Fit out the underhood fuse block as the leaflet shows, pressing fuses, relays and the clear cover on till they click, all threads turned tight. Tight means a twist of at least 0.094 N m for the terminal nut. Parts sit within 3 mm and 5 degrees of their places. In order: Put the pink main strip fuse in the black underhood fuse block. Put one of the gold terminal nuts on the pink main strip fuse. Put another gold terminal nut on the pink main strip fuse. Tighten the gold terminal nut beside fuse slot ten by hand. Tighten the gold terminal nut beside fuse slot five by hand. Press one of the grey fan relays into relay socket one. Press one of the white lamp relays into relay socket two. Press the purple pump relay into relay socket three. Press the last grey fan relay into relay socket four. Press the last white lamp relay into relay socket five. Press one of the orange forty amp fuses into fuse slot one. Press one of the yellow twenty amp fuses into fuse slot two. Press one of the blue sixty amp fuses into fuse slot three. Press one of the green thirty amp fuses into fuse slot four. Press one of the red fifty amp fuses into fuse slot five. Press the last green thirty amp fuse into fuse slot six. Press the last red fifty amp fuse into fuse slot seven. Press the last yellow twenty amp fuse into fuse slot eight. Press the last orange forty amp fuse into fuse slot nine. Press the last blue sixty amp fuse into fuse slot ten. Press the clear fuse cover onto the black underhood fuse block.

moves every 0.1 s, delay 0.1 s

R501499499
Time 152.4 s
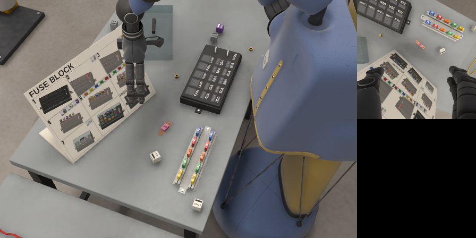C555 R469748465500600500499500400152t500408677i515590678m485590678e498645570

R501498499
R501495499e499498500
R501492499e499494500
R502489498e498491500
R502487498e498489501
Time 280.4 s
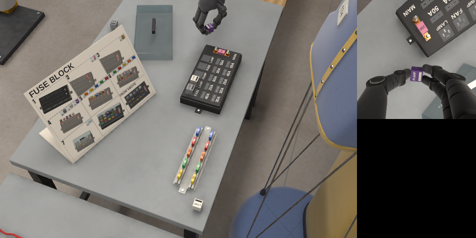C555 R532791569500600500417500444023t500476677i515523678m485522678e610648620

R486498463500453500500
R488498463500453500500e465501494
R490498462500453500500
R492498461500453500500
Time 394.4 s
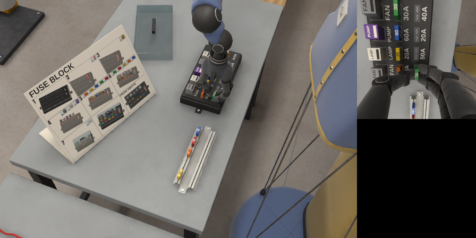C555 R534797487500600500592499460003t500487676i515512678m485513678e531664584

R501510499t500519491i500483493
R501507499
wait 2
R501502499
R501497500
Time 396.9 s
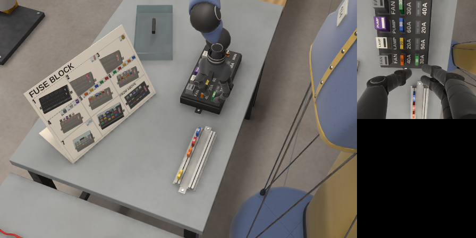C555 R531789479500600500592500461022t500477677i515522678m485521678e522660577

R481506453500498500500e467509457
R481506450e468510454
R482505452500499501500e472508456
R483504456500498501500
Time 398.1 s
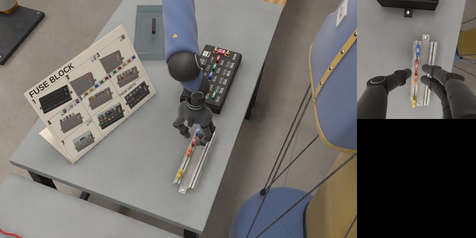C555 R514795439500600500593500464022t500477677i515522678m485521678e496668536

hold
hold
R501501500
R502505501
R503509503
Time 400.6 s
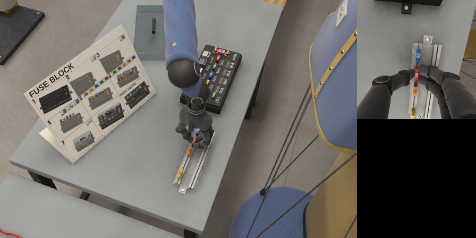C555 R515805442500600500594500465004t500487676i515513678m485513678e498674537

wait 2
R501496499t500509496i500493497m500493497
R501492499t500508497i500494498m500494498
R501488499t500507498
R501484499t500506498i500495498m500495498
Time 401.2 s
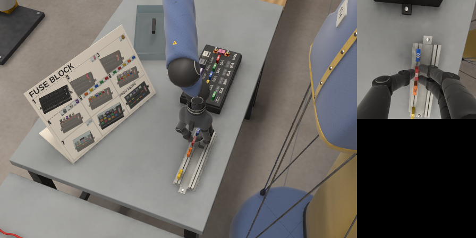C555 R515803442500600500594500465004t500487676i515513678m485513678e498673537

R501478499500500500500
R501473499m500496498
R501469501t500505497
R502467504t500505498e500476508
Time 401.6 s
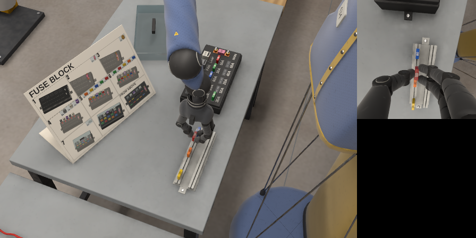C555 R515794442500600500594500465005t500486677i515513678m485514678e497667538

R506469511i500496498e503474516
R510471519m500496499
R514475530i500496499
R518481539
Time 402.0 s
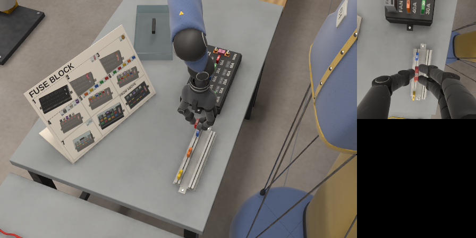C555 R517780447500600499594500465005t500486677i515513678m485514678e498656545

R521488548
R524494554e543493560
R525499555e548493560
R524502553501501500500e549491554
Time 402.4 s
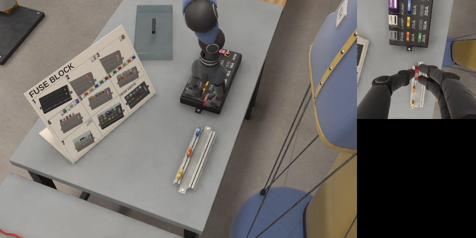C555 R526775468500600499594500465005t500486677i515513678m485514678e513651567

R522507548e550495550
R518512541e549502543
R515519532e543510534
R511523524e535513526
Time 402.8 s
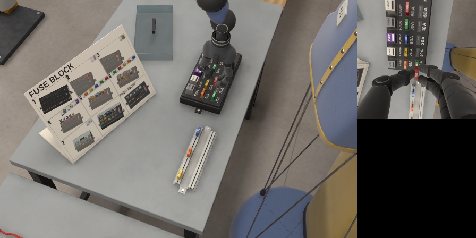C555 R535778490500600499593500465005t500486677i515513678m485514678e533650588

R508524514e523514515
R504522506e514514509
R502518501e508511505
R501513500500501500500
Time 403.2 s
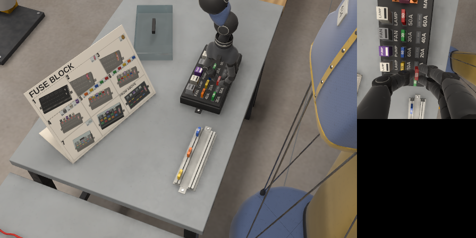C555 R539789498500600500593500465005t500486677i515513678m485514678e542656594

R501505498
R501500499500500500500
hold
R501499499
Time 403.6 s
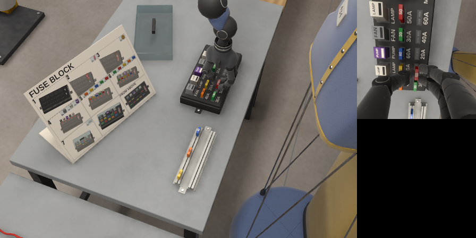C555 R539793498500600500593500464005t500486677i515513678m485514678e543658594

hold
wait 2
Rt500508497i500493497m500494498
Rt500511496i500490496m500491497
hold
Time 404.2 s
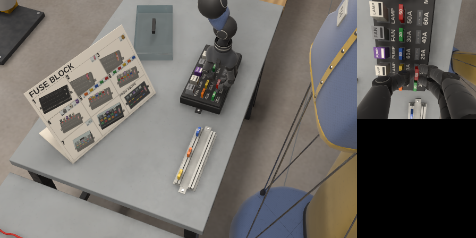C555 R539793498500600500593500464004t500486677i515513678m485514678e543658594

Rt500511495
hold
hold
R501500498
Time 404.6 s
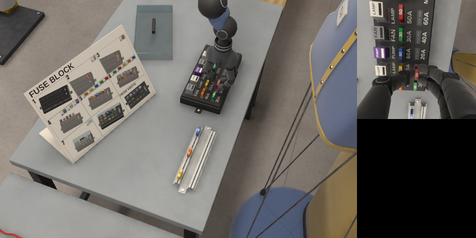C555 R539793498500600500593500464004t500487676i515513678m485513678e543658594

R501501498
R501503498
R501504498
R501504498
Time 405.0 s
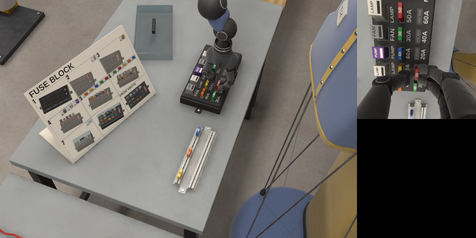C555 R539794498500600500593499464004t500487676i515513678m485513678e542659594

R501504499
hold
hold
hold
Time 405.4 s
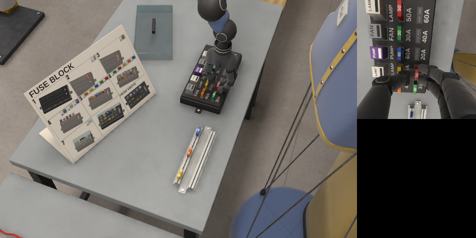C555 R539796498500600500593500464004t500487676i515513678m485513678e542660594

R501506499t500516493i500486494m500487494
R500511499t500519491i500483492m500484493
R500511499
R500511499t500519491
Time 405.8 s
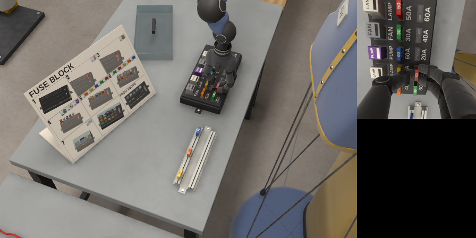C555 R538798498500600500593499464003t500487676i515512677m485513677e543661594

R501507499t500520491i500485494
R501507499
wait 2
R501502499
R501497499
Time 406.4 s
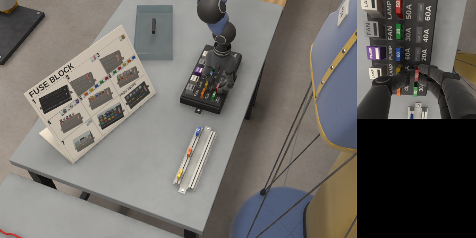C555 R538798498500600500593499464002t500488676i515513677m485513677e543662594

R501497499
hold
hold
Rt500510496i500492497m500492497
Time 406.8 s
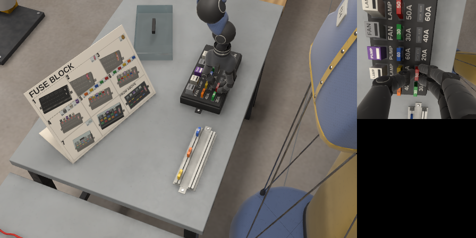C555 R538798498500600500593499464003t500487676i515513677m485513678e543662594

R501499499t500500499i500499500m500499500
Rt500499500i500501500m500501500
Rt500498500i500503500m500503500
Rt500498500
R501499499
R501496499
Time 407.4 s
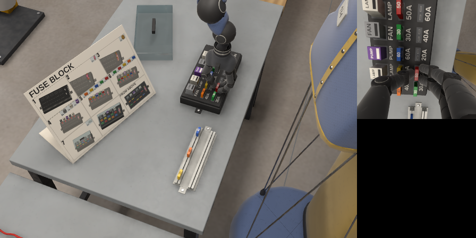C555 R538798498500600500593500464009t500484677i515516678m485516678e543662594

R501492498t500499500
R501488498t500499500e502491503
R500485498t500495500i500504500m500504500e502489503
R499484495500499500500t500494500i500505500m500505500e499490499
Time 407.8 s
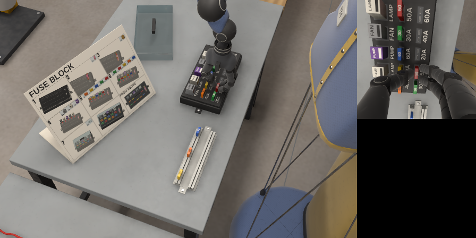C555 R538795498500600500593500464011t500483677i515516678m485516678e543660594

R498485490
R494489481
R490493471
R485497461
